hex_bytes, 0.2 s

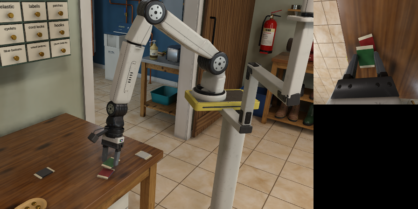R -140 571 888, -10 97 -23, -87 2 49, 39. Camera 1401, 2 37 93, 100 -5 0

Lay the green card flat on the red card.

88282F84A8348806A38EF
